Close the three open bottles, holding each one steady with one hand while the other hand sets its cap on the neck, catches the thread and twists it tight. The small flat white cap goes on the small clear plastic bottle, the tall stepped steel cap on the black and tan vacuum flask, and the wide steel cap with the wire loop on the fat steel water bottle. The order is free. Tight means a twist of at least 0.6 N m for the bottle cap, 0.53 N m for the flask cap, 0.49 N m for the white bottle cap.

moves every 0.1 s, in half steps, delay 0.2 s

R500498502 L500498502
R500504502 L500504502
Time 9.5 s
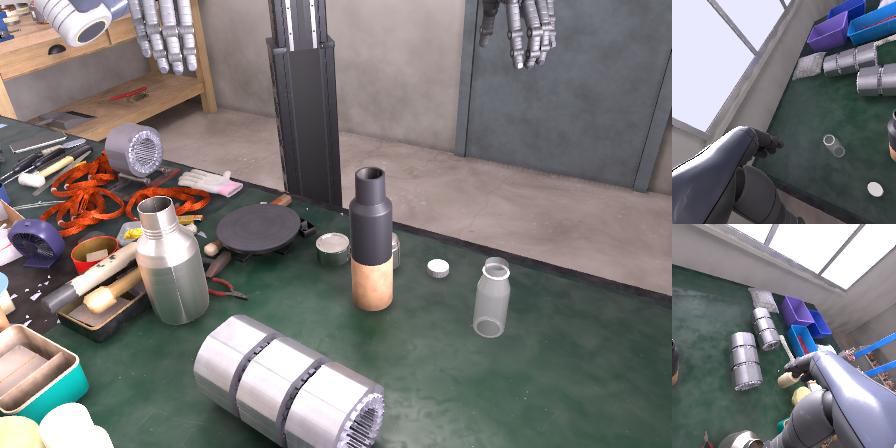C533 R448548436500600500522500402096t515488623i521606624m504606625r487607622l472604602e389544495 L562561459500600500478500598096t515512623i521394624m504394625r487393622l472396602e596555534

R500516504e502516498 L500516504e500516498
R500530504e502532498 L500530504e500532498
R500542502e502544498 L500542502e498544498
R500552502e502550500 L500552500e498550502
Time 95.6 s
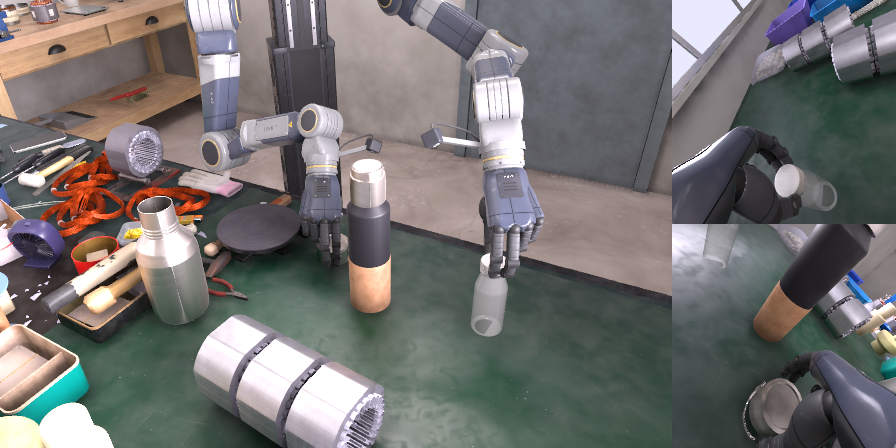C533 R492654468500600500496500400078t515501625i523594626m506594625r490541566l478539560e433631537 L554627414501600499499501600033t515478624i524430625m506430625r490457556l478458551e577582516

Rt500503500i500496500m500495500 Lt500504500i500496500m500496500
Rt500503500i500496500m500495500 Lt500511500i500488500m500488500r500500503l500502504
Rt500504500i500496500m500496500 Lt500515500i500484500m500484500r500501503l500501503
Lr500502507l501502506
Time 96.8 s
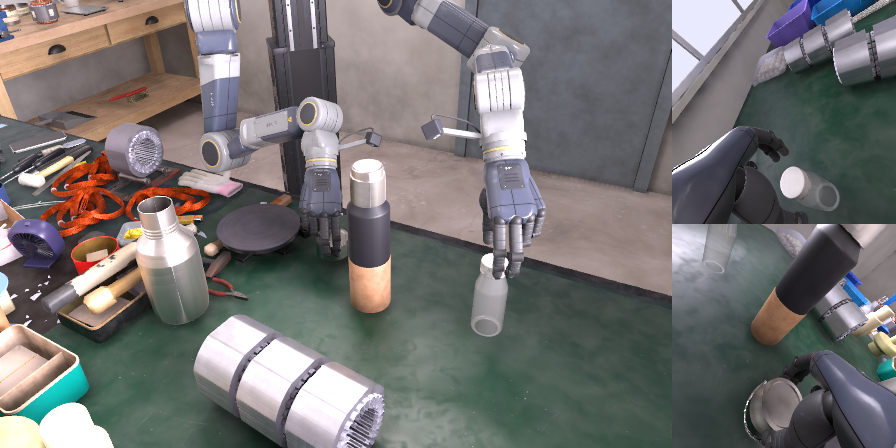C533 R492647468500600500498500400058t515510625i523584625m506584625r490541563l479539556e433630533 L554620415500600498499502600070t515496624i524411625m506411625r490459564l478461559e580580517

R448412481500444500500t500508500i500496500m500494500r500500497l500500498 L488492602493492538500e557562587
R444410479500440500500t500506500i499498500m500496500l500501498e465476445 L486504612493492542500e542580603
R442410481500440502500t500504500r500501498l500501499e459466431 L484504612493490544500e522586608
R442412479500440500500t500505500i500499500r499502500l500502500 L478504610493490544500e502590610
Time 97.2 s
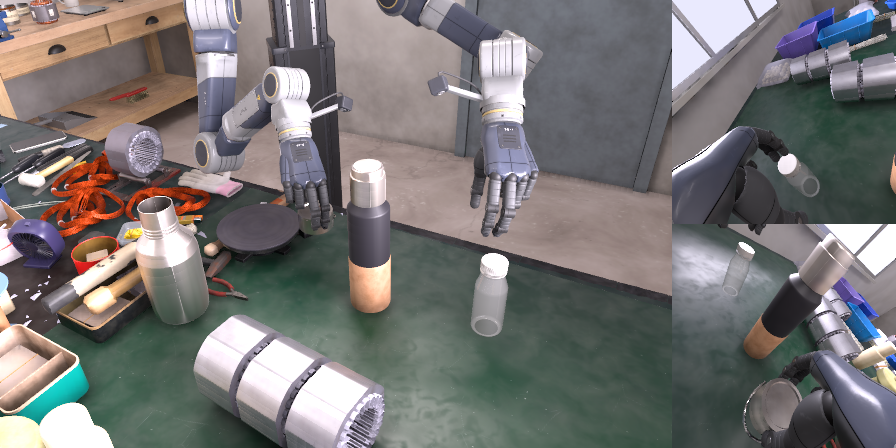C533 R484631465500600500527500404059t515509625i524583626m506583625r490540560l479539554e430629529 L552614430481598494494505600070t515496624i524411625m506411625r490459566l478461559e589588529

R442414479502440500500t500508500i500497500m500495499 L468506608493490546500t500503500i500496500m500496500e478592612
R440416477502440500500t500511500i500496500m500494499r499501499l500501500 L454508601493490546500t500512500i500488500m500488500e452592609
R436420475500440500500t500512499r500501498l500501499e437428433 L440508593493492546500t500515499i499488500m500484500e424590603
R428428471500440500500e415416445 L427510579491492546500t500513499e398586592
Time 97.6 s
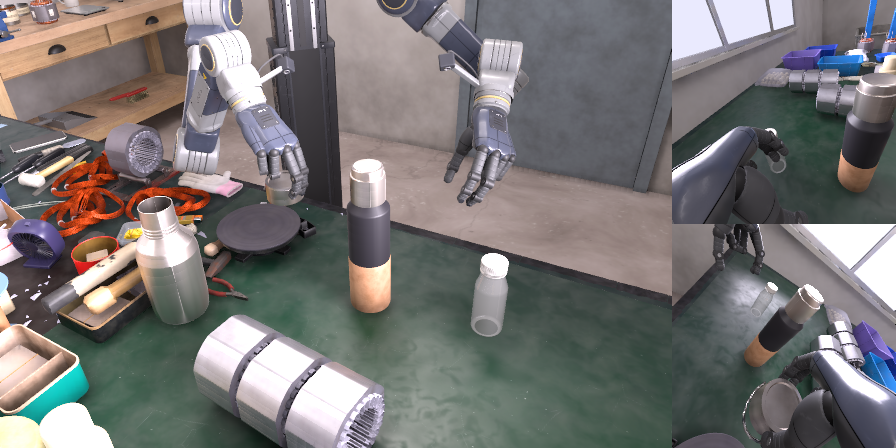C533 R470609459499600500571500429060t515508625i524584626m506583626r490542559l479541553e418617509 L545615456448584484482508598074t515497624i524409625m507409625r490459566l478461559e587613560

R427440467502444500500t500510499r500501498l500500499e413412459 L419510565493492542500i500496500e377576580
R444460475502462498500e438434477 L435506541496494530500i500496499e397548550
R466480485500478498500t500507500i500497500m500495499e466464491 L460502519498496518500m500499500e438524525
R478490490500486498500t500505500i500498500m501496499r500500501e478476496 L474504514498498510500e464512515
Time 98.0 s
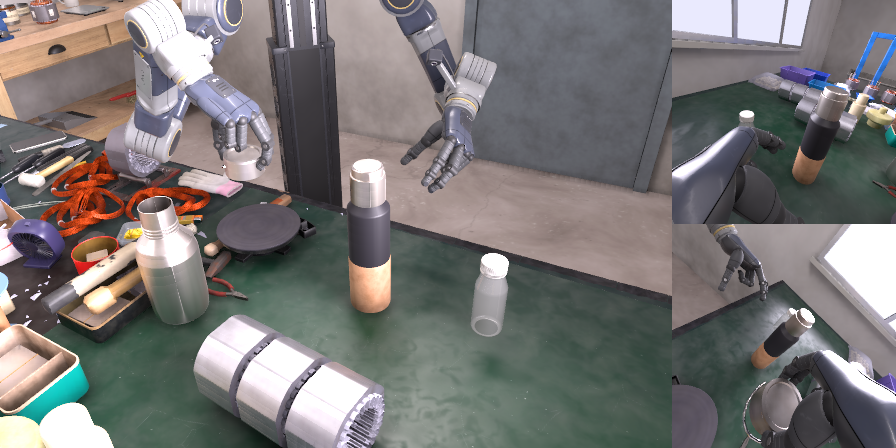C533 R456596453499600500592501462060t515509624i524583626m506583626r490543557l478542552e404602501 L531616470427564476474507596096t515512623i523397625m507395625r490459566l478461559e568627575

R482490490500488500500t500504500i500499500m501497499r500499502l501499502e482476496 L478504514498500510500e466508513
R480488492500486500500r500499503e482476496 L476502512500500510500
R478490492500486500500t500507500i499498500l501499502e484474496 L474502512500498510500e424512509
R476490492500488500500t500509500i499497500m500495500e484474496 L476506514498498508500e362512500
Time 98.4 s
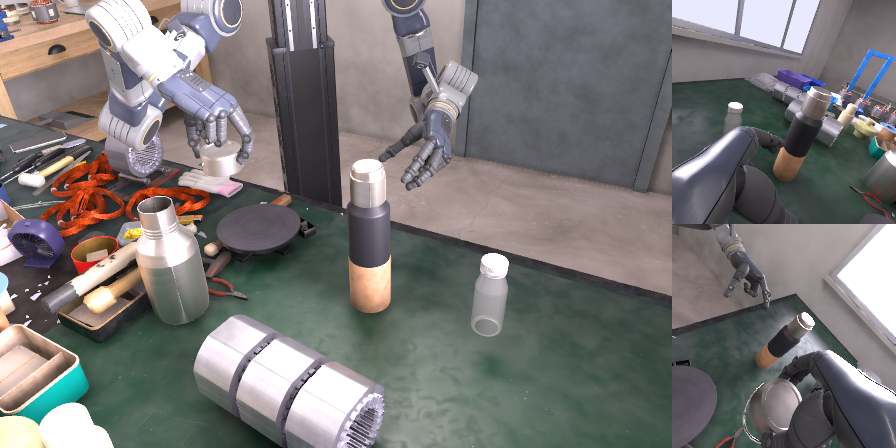C533 R449592450500600500597500476061t515508624i524584626m507583625r490542558l478541552e397594499 L522617473421555472471506595096t515512623i524394624m507394625r490459566l478461559e554631581

R472490488500484500500t500510500i499496500r500500499l500501499e480468496 L468500511496498510500e322498483
R454488477500476500500m500494499r500501498e472450492 L444500509496496516500e324476491
R438484469500468500500r500501497l500501498e470432490 L428506509496496522500e356460514
R433484465500464500500t500509500e474420488 L414512505498496522500e394456528
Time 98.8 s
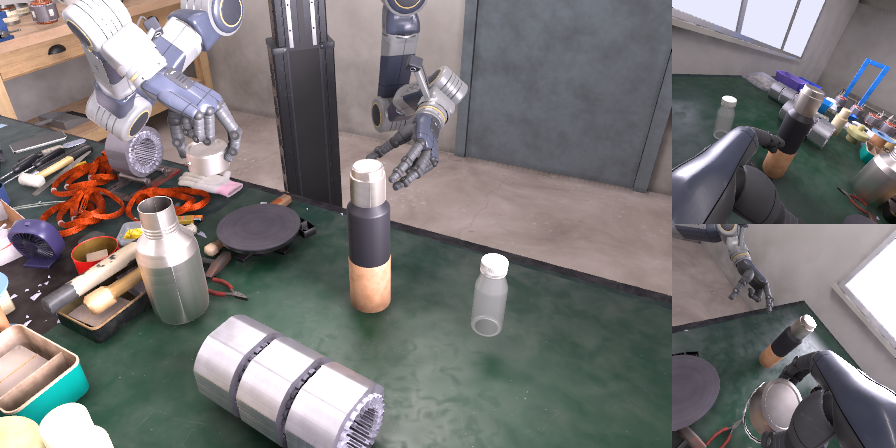C533 R443590447500600500599500489060t515509625i524584626m507584626r490542559l478541553e392586498 L515617475417547469468506595096t515512623i523394624m507394625r490459566l478461559e518630579

R433484463498464502500e486414484 L406512490498496522500e424460529
R444492469498470502500e494428486 L402510474496496518500e446468517
R464510481498480500500e498458494 L405510460498496514500e460476499
R482518492500490500500t501510499e498482498 L409508451498498510500e466480481
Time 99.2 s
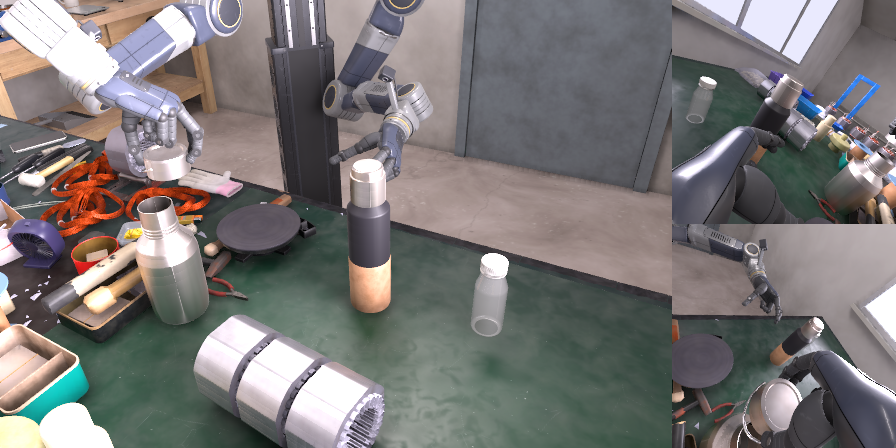C533 R428587438499600500599500515060t515508625i524583626m507583625r490543556l478541552e388569496 L495619474412532466465502594096t515512623i523394624m507394625r490459566l478461559e499622585

R494510498t501511499l500500499 L411506447498498508500e464480469
L413506445498496508500e465478463
R502498504498500502500t500509500 L413506443498496508500e465474457
Rt500508500i500497500m499495500 L417506445498498506500
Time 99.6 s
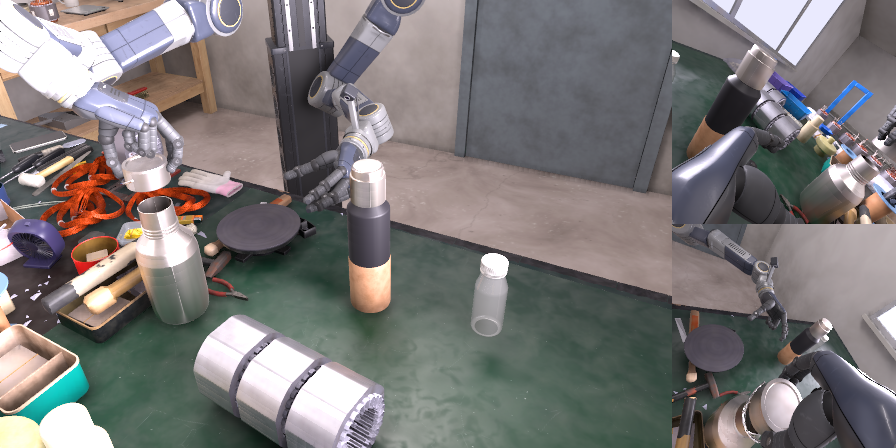C533 R424590436500600501598500521060t516509624i524583626m507583625r490543556l478541551e388567495 L477620464410526465464501593096t515512623i523394624m507394625r490459566l478461559e494618582

R502498504500500500500t500506500i500498500m499496500l501500501 L425508449498498506500
Rr500500501l501500502 L439514459
Rt500507500m500496499 L456522473500498504500
Rt500508500 L476522488500498502500
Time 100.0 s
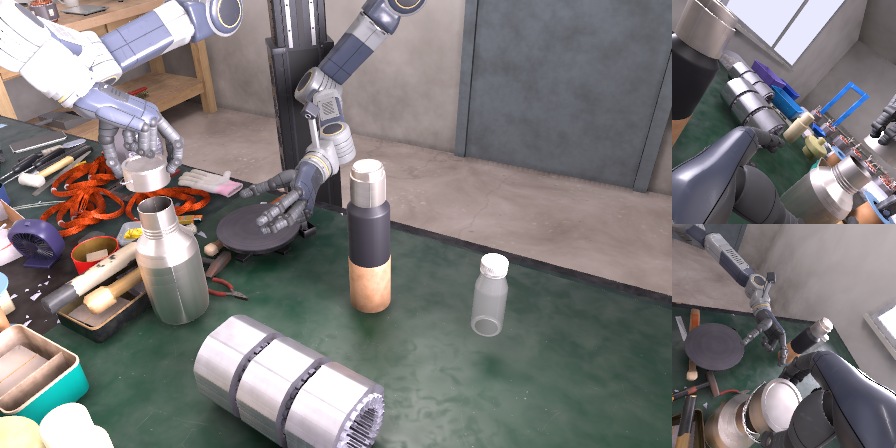C533 R424590436499600500598501521060t516508624i524584626m506583626r490543556l478541551e388567496 L456622450409520463463500593096t515512623i523394624m507394625r490459566l478461559e487612571

Rm501495499 L494514498
Ri500497499
Rt500509499r500500499l500500499 L502498502
hold
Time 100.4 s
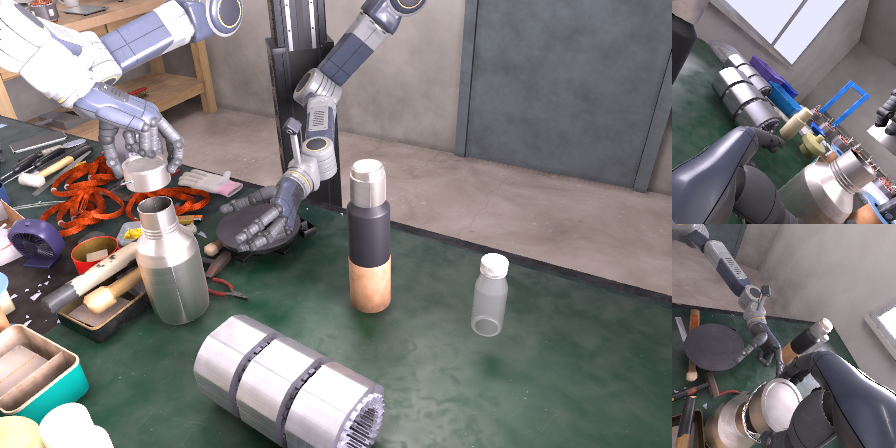C533 R424590436499600500598501522060t516508625i524584626m506583625r490543557l478541552e388567496 L451626448409519463462500592096t515512623i523394624m507394625r490459566l478461559e487613569

Rt500508500i499497500
Rt500506500i499498500m500496499
R506498504t499505500i499499500r500499501l501500501 L504498504
Rt499504500i500499500m500497499r500499503l501499502
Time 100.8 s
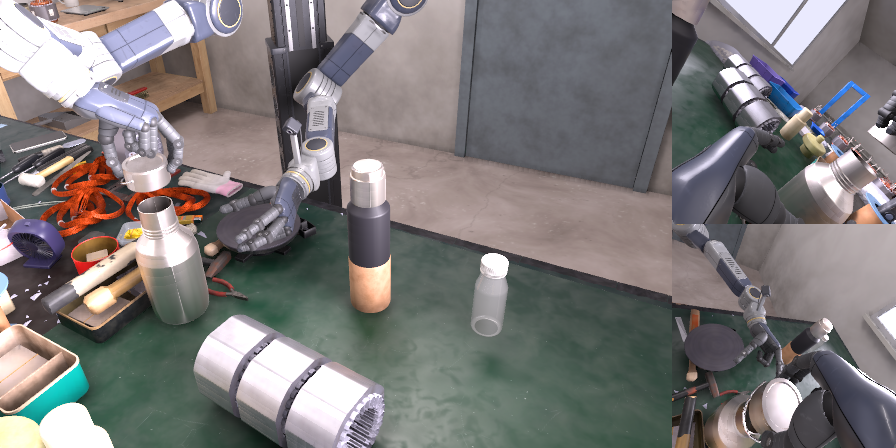C533 R424590436499600500598501522060t516508624i524584625m507583625r490543557l478541551e388567496 L451626448409520462462500592096t515512623i523394624m507394625r490459566l478461559e487613569

Rm500497500l501499503
Rt500504500r500499503
Rt500506500i500498500
Rt501507500m500496499r499500500
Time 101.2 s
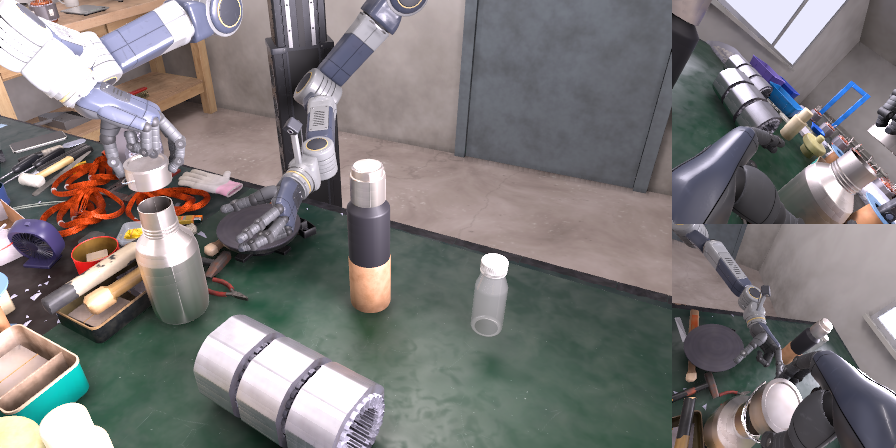C533 R425590436499600500598501522061t515508624i524584625m507583625r490542559l479540553e388567496 L451626448409520462462500592096t515512623i523394624m507394625r490459566l478461559e487613569

Rl500500499 Li500499500
Rr500501498 Lt500504499i500494498m500497499r500501502l501500501
Rt500507500 Lt497512494i499488493m499490494r499497520l501502509
Lt501519488i498482488m498482488r496469544l498490534
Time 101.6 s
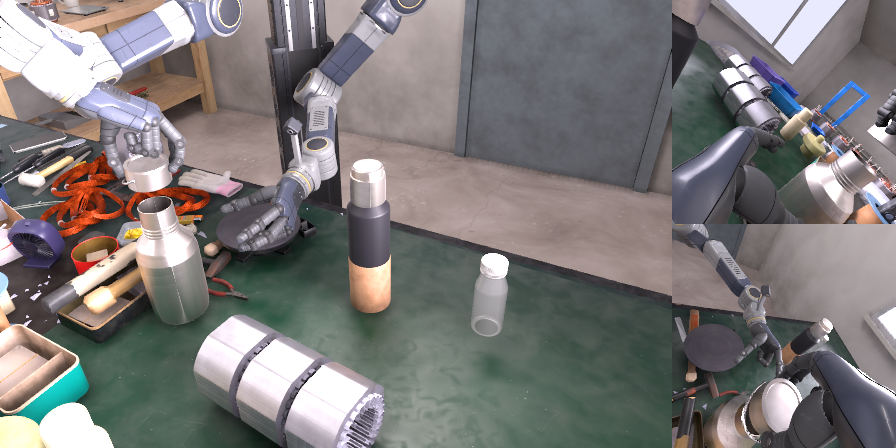C533 R425590436499600500598501521061t516508624i524584625m507583625r490541560l479540554e388567496 L451626448409520462462500592096t515513623i524393624m507394625r490459566l478461559e487613569

Lt503519486i498481486m498482487r494428542l493452544
Lt503513489m498489491r498414517l489417518
Lt499506493i499493492m499492493l492427495
Lt497502497l497462483
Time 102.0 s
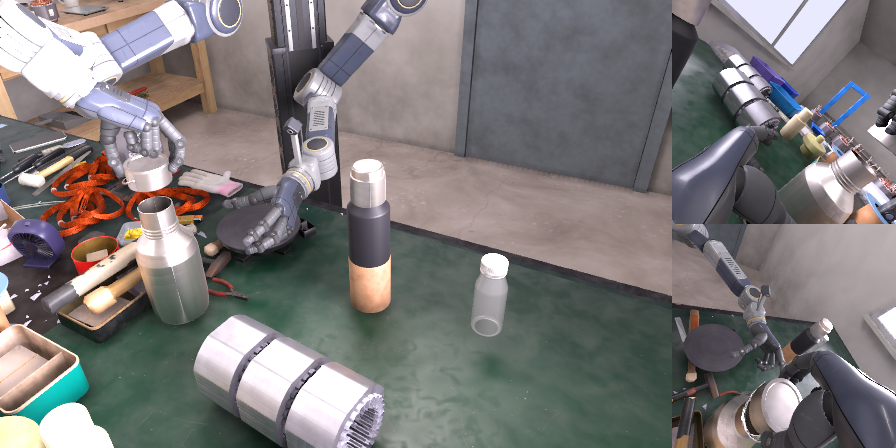C533 R425590436499600500598501522060t516508624i524584625m507583625r490542559l479540553e388567496 L451626448409520462462500592096t515530613i522377615m505378615r487433610l477452593e487613569

Lt499501499r501492495l501490490
L498498500t500496504i500504504m500504504r501503504l503501501
L484500494t501496505r500504504
L466502487t500496504m500505504r500505504
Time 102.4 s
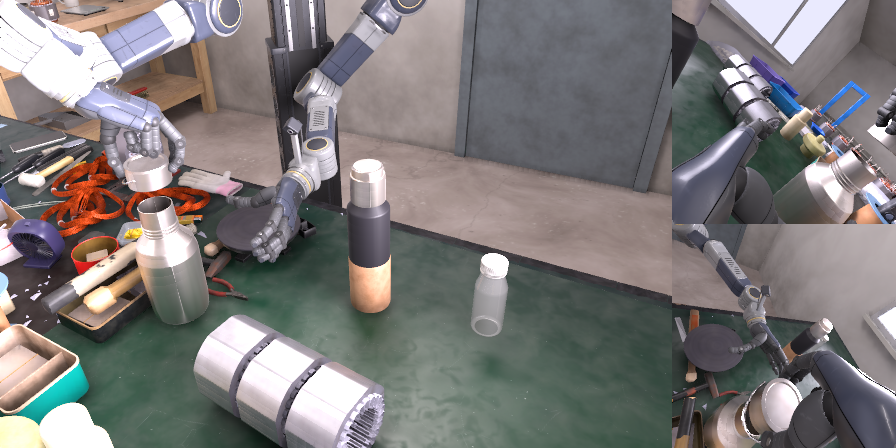C533 R425590436499600500598501522060t516508624i524584625m507583625r490542559l479540553e388567496 L451626448409520462462500592096t515536606i521371607m504370608r487370605l470380589e487613569

L450504481t500496503i500506504m500505504r500505504
L438502477t500496502
L434502473t500497503i500504503
L436502473500498502500t500499501i500499500m500501500
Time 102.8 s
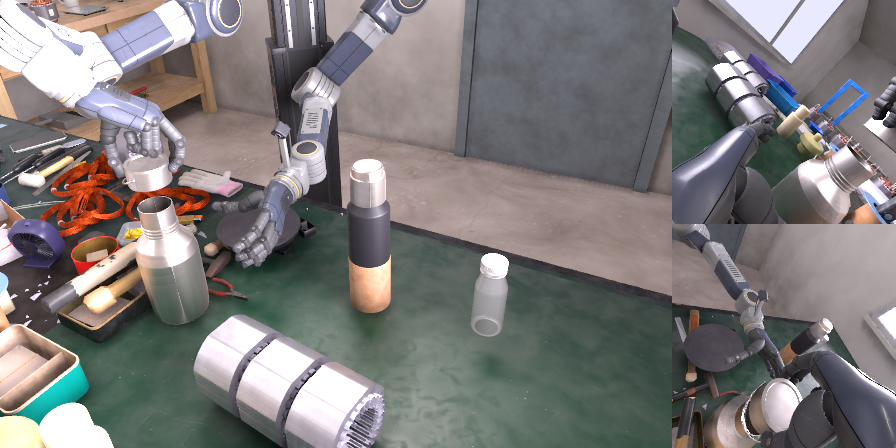C533 R425590436499600500598501521060t516508624i524584625m507583625r490542559l479540553e388567496 L442627444409519463462500592096t515531612i521377613m504377614r487376611l472382591e485610564

L440502477t500495503i500503502m500502501
L446504479t500499500i500501500m500500501e505486454
L458504483t500495502i500505502m500502501e489470460
L470502490t500499501i500503503m500503503r500505503l500504504e470450470
